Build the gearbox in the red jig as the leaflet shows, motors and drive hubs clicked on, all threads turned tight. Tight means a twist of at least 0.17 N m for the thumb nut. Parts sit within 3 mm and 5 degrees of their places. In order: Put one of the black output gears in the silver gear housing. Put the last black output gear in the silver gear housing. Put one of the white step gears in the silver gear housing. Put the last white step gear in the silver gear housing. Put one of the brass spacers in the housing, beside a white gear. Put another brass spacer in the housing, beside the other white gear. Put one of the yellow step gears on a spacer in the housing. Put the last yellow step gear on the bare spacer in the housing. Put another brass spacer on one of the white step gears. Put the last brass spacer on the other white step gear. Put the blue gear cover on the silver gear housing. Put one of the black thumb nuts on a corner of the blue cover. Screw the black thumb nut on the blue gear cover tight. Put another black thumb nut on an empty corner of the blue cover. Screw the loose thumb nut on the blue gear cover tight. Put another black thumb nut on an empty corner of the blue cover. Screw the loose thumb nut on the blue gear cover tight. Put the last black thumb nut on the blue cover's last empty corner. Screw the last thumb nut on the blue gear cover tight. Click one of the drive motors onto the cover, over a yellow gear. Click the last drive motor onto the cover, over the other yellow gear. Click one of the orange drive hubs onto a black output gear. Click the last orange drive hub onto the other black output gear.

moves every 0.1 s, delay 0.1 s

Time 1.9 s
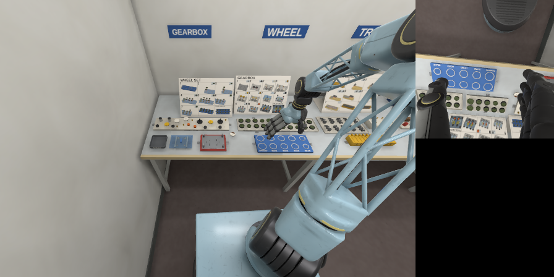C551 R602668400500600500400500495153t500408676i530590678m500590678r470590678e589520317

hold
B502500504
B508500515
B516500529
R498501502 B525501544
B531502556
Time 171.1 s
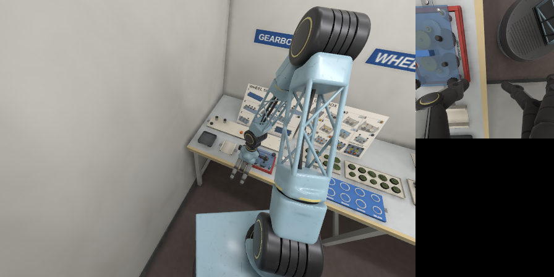C551 R553719378500600500448500415070t500454675i530624657m500547678r470625657e563537352

R506500520t500498500e516506502
R514500517t500496501e520505501
R520500510t500492501e522503499
R524500502t500490501e520501496
R523500489t500492500e514499494
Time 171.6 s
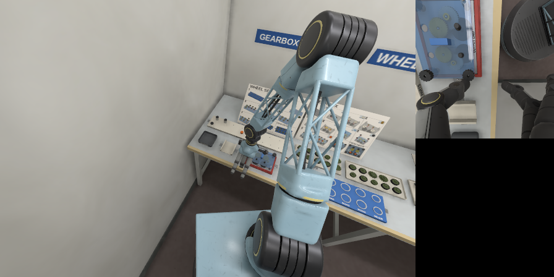C551 R556719387500600500450500413068t500456676i530624657m500547678r470625657e569540353

R516500482t500497500e507496494
R505500479e496494496
R496500479t500502500e487494498
R487500481t500505500e480495500
R480500487t500508500e478496502
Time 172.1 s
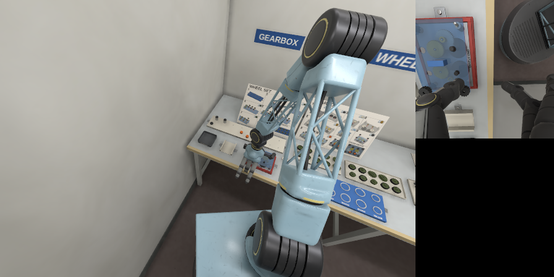C551 R561719379500600500449500414081t500443676i530624657m500547678r470625657e571538351

R476500499t500510499e480499504
R475500510t500508499e485501504
R479500520e496504505
R492500522e507506504
R506500520t500497501e516506503
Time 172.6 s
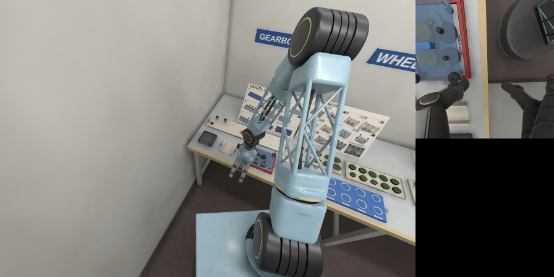C551 R552719380500600500448500414069t500455675i530624657m500547678r470625657e563538352

R514500517e520505501
R521500512t500493501e523504499
R526500507t500492501e523503497
R519501500t500494500e516502497
R507500499
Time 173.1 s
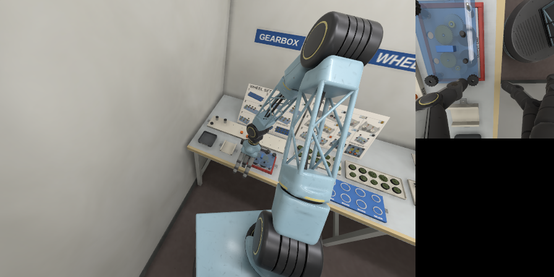C551 R560719387500600500450500414074t500450676i530624657m500547678r470625657e571540353

R500500500t500501500
hold
R501500498
R504500490
R506500481
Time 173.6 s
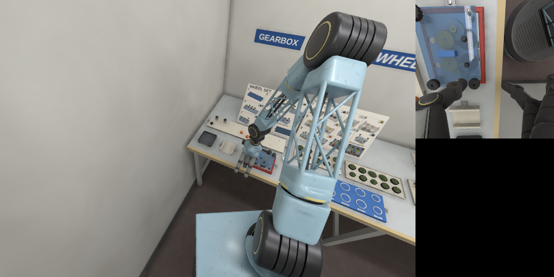C551 R561719387500600500449500414074t500450676i530624657m500547678r470625657e573540352

R503500477
R495499478t500503500
R486499482
R480500488t500506499
R476500500t500507499
